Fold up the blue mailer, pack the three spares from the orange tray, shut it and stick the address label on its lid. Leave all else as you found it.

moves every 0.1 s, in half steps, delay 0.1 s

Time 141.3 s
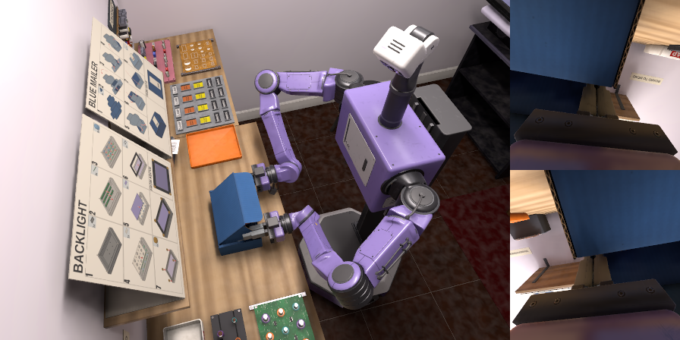C555 R459776424402507480520499402006e496729506 L470776374402507479521501402006e542728316

R511498503
R528498508
R551496514504498493500
R574496517506498480500
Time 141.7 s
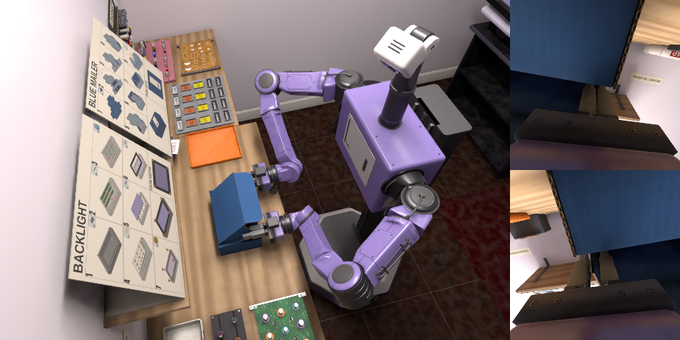C555 R463776425402508479521499402020e497730507 L470776374402507479521501402006e542728316

R561488541510502465500
R520478579513508451500e535442598
R484464592523500446500e558408626
R470452572535482451500
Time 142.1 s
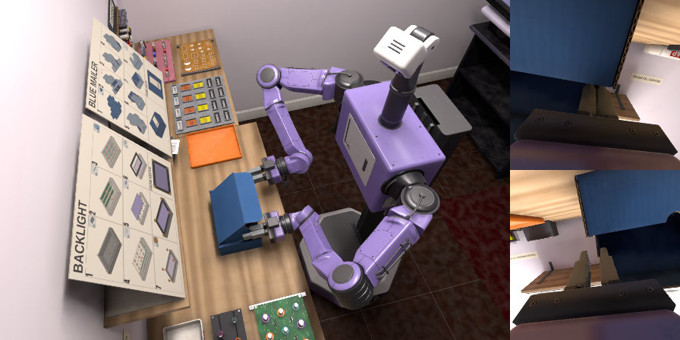C555 R469773433405527482519501402020e501723520 L470776374402507479521501402006e542728316

R473440535545462458508
R477432506552448462500
R476424490554442463519
R476422484554442463500
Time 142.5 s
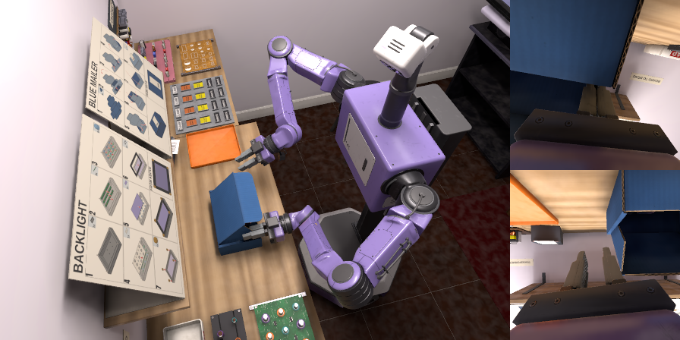C555 R465765440420555476540519410042e512707533 L470776374402507479521501402006e542728316

R477424480552440465519
R483430472551440463500e500438472
R490444453542438460518
R499462428531436455500
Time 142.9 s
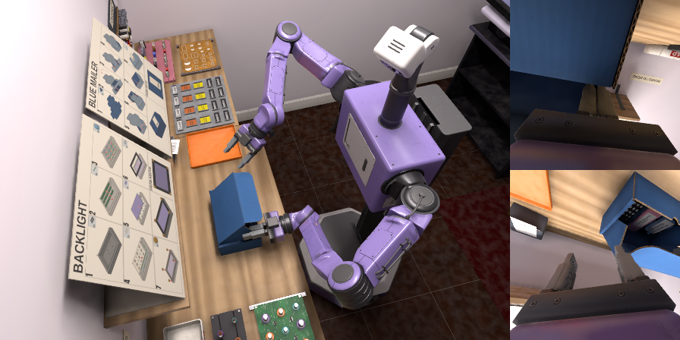C555 R461753437441577473570531436080e513696531 L470776374402507479521501402006e542728316

R507480405521434448509
R513490391514432443500e438498393
R517496384511432443500e434514374
R518498383511432443500e436526354
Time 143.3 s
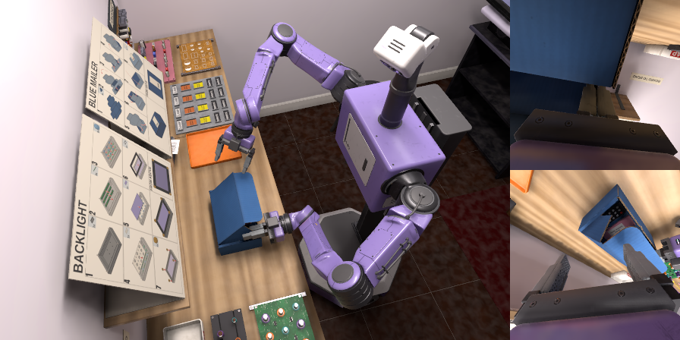C555 R462749422477592470594514470094e504694514 L470776374402507479521501402006e542728316

R518500383511434443500e446534336
R518502385510434442500
R524524397507442451500
R534562412503458466500
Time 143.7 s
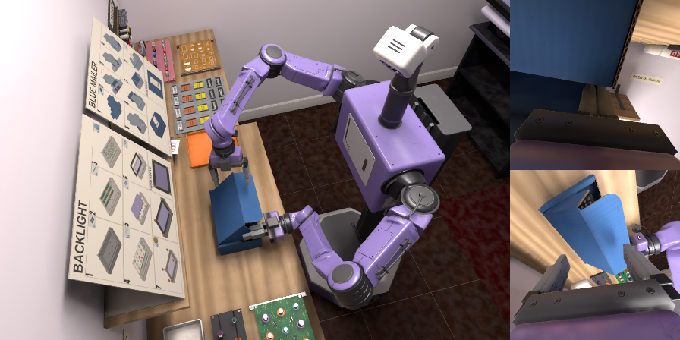C555 R464749404518595476598483506094e497700486 L470776374402507479521501402006e542728316

R534576438501476482500
R523556466
R510526487
R503508497
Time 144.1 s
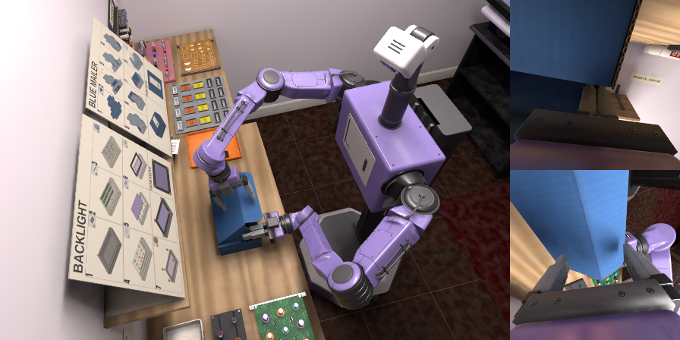C555 R469759394533593481594471520094e496706475 L470776374402507479521501402006e542728316

hold
hold
R503510497500502497500
R506518497501502496500
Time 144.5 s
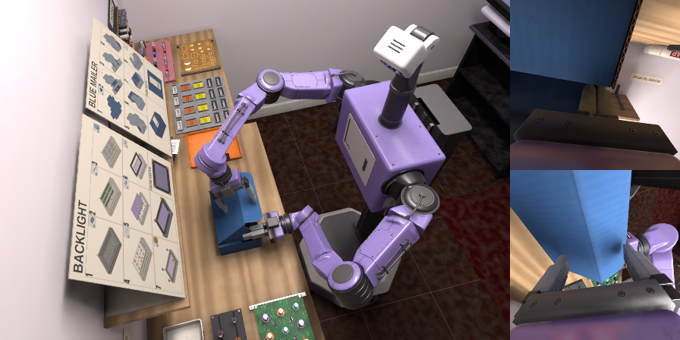C555 R470760394532593481594471520094e496706476 L470776374402507479521501402006e542728316

R506520497500500500500
R503516497499500510493
R499514499494500525500e496494533
R497512500492500534491 L500500500500500500514
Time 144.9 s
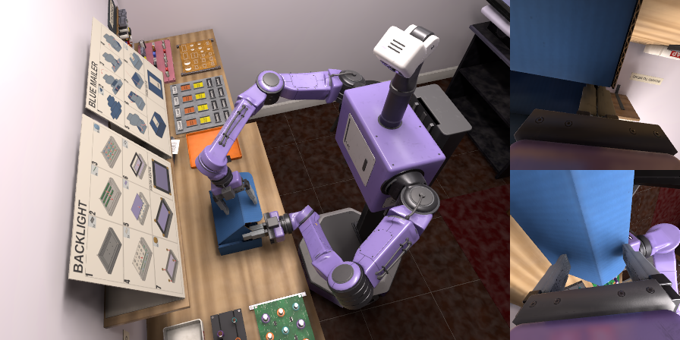C555 R470763393529594480595475520087e496706477 L470776374402507479521501402006e542728316

R497510500493500530500
R500508500496500518496 L504500501
R500506500499500507500 L521498504497500500500
L541496510499500499500
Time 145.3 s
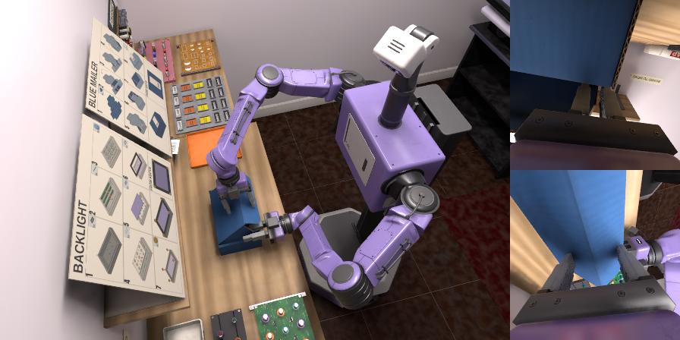C555 R470764393517596477597488520073e496705482 L470776374402507479521501402020e543728316

L565494514501500487500
R503504500 L576492508504500473500
L562488463508496458500
L531486412511494446500
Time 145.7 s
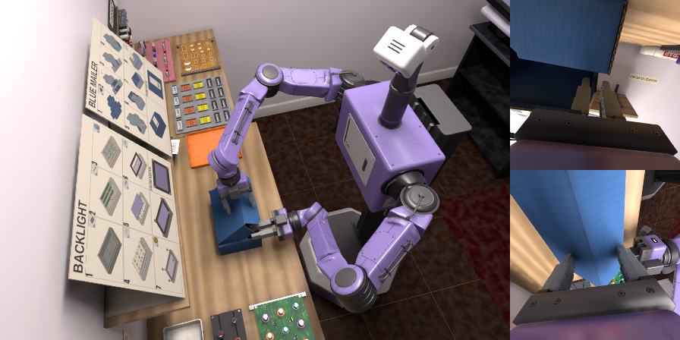C555 R470764393516596477597488520074e496705482 L480775375403516479521500402020e547727312

R500502500 L492486390517500441500
L458488395524510436510
L432490415531518435500e600428459
L415490429535524436530
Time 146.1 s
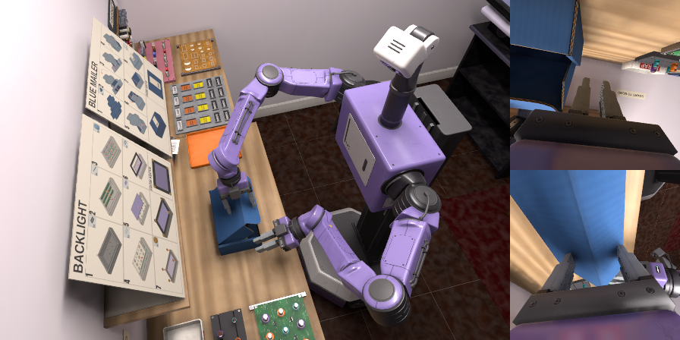C555 R470764393516596477597488520074e495705482 L479774359414549483521501402030e566711301

L407494446540522441500
L401500458540520446525
L390514477541512448500e422468547
R500502500 L377530496542504449511e384504565
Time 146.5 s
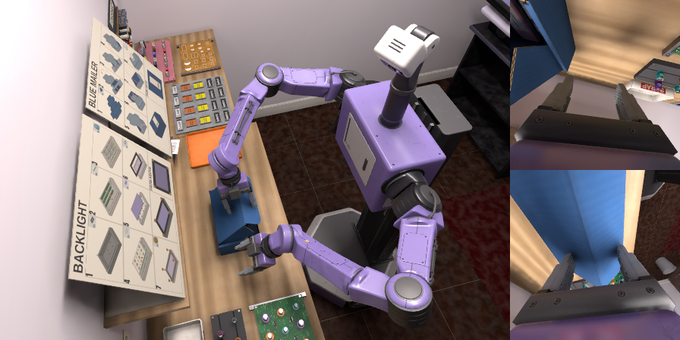C555 R470764393516596477597488520074e495705482 L462775348438578506513518402083e563703304

L378548528538500453500
L391560561533498462500
L422572595524500473500
L455580616
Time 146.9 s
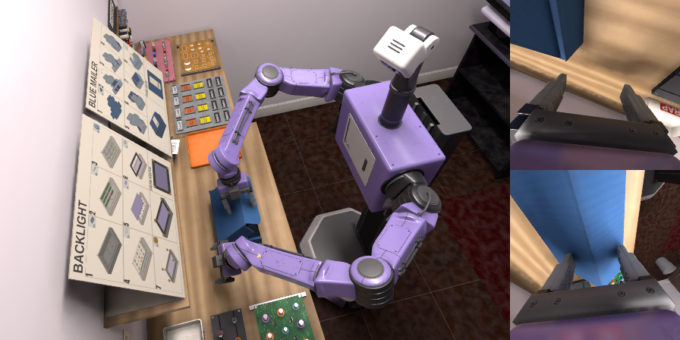C555 R470764393516596477597488520074e496705482 L445782353456587521518531407094e543709317

L482566600e448532555
L496544564
hold
hold
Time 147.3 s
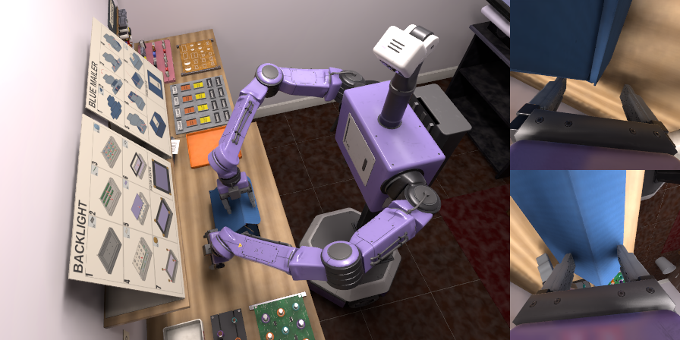C555 R470764393517596477597488520074e495705482 L441791367460588525520534408094e536713324

hold
hold
hold
R501506499500500506500 L508500500
R504512499499500513500 L514500500
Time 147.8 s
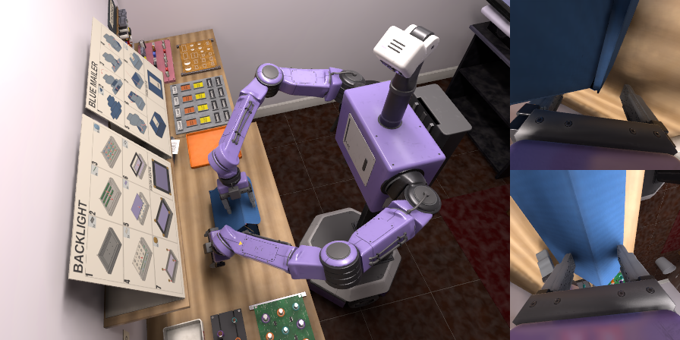C555 R470764393516596477597488520074e495705482 L441792368460588525520534408094e536713324

R504518499494500525500 L514500500
R504522499492500534497
R503520500492500537497e503488537
R501518499492500534494
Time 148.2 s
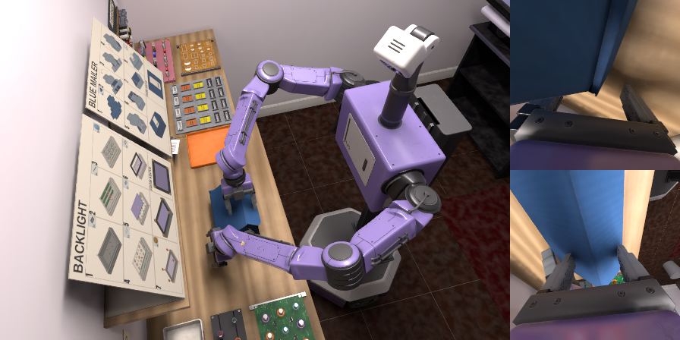C555 R471767393503597475598502520071e496703487 L443792368460588525520534408094e537712323

R500516500493500530500
R499516499493500530495
R497518500493500533500
R497520500493500538494
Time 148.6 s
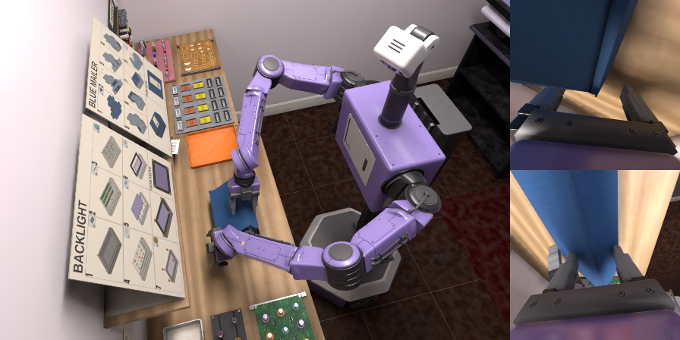C555 R471770393486595471596521520061e496701490 L443792368460588525520534408094e537712323

R497520500492500537495
R501520501493498535495e503492506
R503520500494500528495
R507522501496500521500
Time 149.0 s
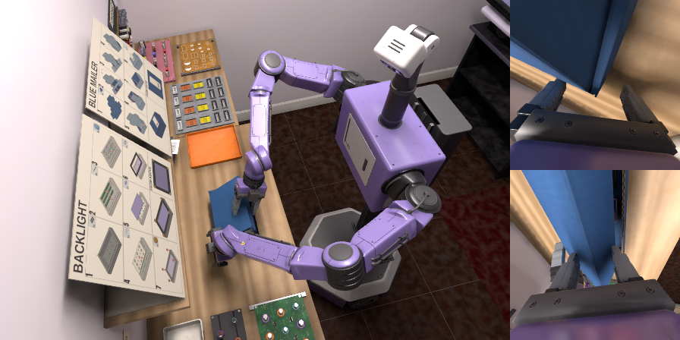C555 R471773393467588467590540519052e497699491 L443792368460588525520535408094e537712323

R510516501499500504497
R510510501501500487500
R513506501506500475500
R513504501507500467505
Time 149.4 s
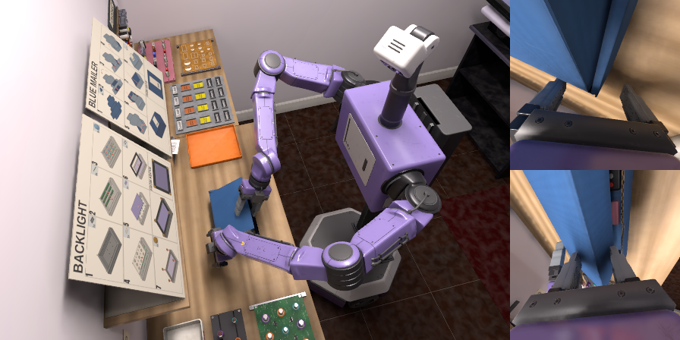C555 R472775393465587466589542518051e497699491 L443792368460588525520534408094e537712323

R516508504508500460500
R518512504508500458507
R523518506510500453500
R523518503508498455511e490538487
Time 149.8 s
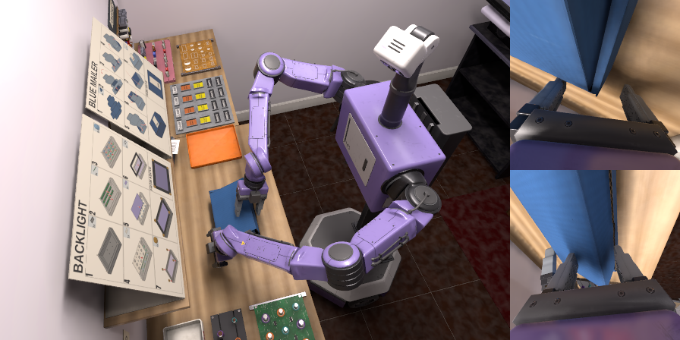C555 R475776394484594470595523519063e496701490 L443792368460588525520534408094e537712323

R520522503507498462500
R514526500504498470505
R511528500
R506528500501500490500
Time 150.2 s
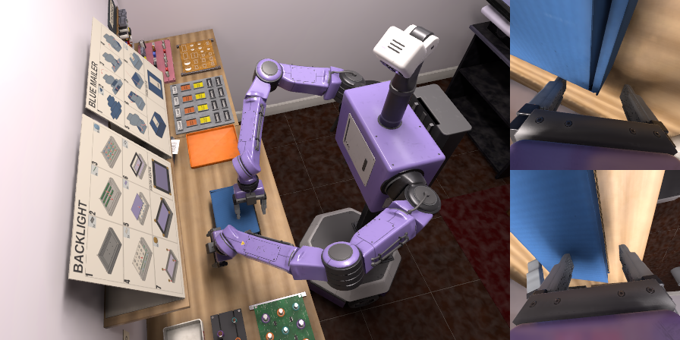C555 R477779394503597474598503521080e495707488 L443792368460588525520534408094e537712323

R504526499
R503522500
hold
hold
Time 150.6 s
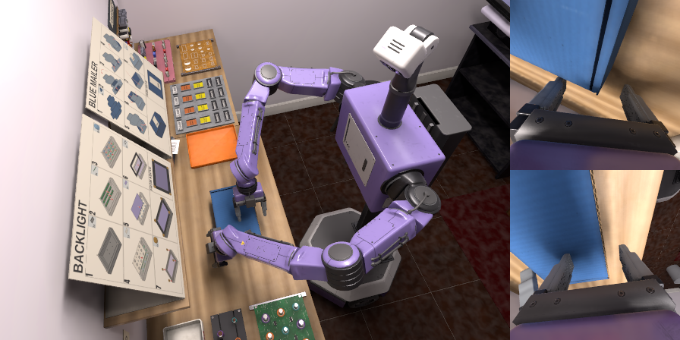C555 R478783394505597474598501520080e495708487 L443792368460588525520534408094e537712323

hold
hold
R493468521503504506495 L500456477
R479436547507508516485e513452541 L503414458500502500495
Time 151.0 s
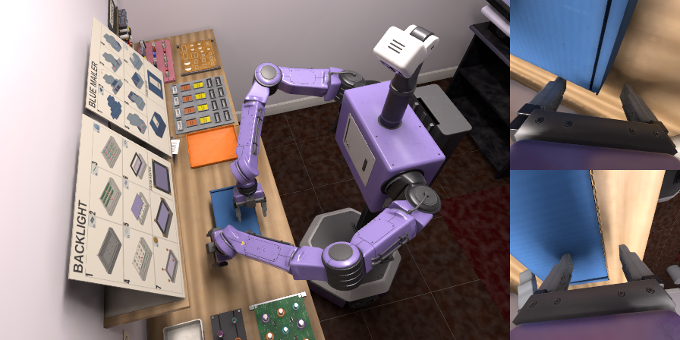C555 R478783395504597475598501520075e495708488 L443791367460588525520534408094e537712323

R452428582511514531500e520436562 L514394449497514503500
R434444609516518544489e525438574 L531408460494532506491
R415466627517522551500e528448576 L538438479490552510500
R407478633520524554490e530456572 L534462497487568513491
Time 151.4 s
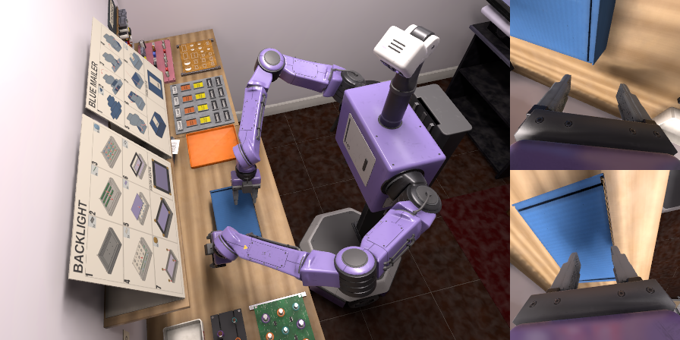C555 R468773410482597482597520512054e498698499 L447775360461588528506532406080e544707316

R402482637520524554500e531464568 L533478510486576514500
R402482637520524554490e530470561 L531484517486580514491
R404482639520524557500e527480555 L534484520486582514500
R404484639520524557496e523490551 L535484521486584514491
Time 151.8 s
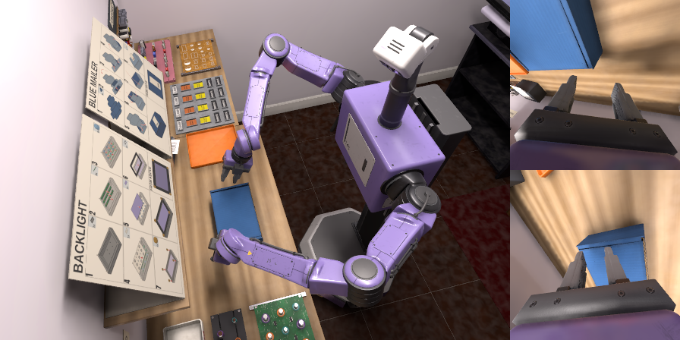C555 R453770432453588496588548503034e503693509 L452772362468588536462523410062e547710313

R402494637518524552500e517504545 L533482521486584517500
R400506634517522548500e510518541 L533484521486584517491
R398524630517520542500e503530534 L533484521484582516500
R395538627517518540500e496540524 L533484521486582514491
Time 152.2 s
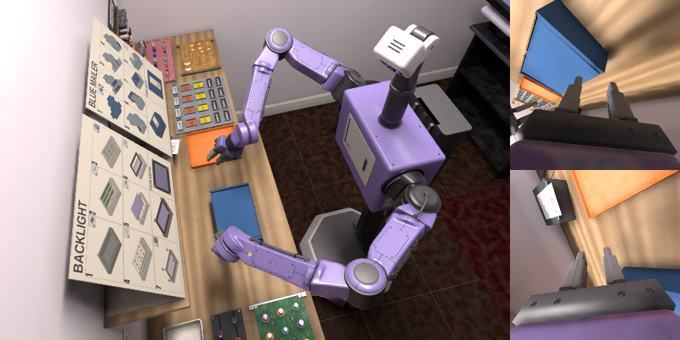C555 R437771454431571511572570498030e505695517 L457769365478588541424511436044e547712312

R395546624517518537500e490546516 L534484523486582514500
R391550620516516535500e486552508 L531484520486578514500
R381550599513512527500 L523490514490558510500
R376546574508508520500
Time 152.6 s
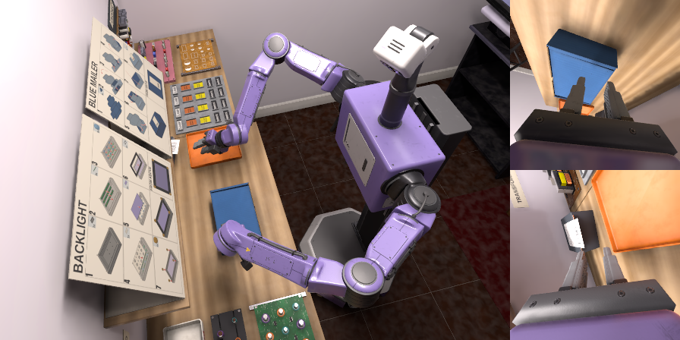C555 R419778473420556523557582499030e503702518 L462767369489590541404501473035e545713314

R404534542506504511500
hold
hold
hold
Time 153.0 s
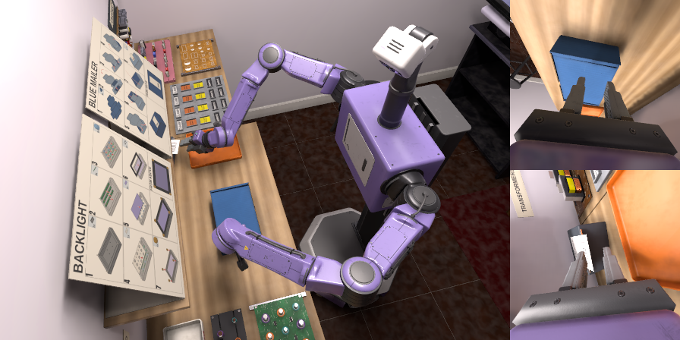C555 R407782478418551526553585500030e500707514 L463767369491591541402500479035e545713314

hold
hold
R482500499 L500500500
R466500497500502500500
